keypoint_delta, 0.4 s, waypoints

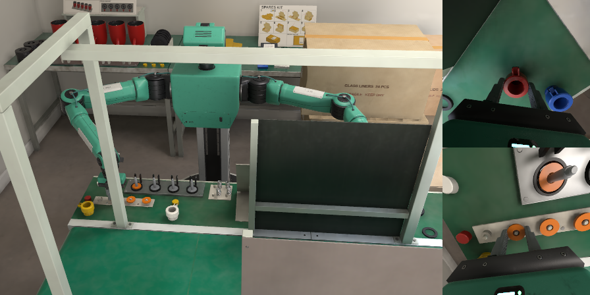R -486 1267 1484, -1 100 -1, 100 1 -9, 37. L 613 1250 1388, 0 100 0, -48 0 88, 52. Base. Camera 1293, -1 56 83, 100 2 0

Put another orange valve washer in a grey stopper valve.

R509460499538501499466499505 L500460510505500491495500509 B500500500
